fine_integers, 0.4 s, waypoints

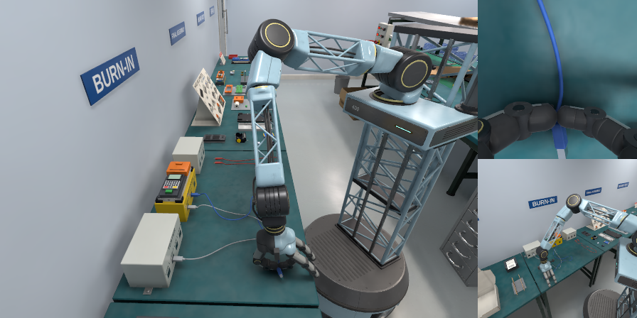R 667 204 6, -10 8 -99, -87 48 12, 0, tips 0 -13 157, 30 111 167, 0 9 160, -30 110 167. Base. Camera 990 620 756, -35 -76 -55, -90 43 -2
66675,20355,631,15767,-26606,-1761,0,0,-1273,15740,3034,11062,16741,0,933,15971,-3034,11047,16739,0,0,0

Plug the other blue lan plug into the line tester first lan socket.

67671,20340,352,15798,-26722,-1569,0,0,-1173,15650,3034,11120,16733,0,595,15842,-3034,11105,16731,5,0,4
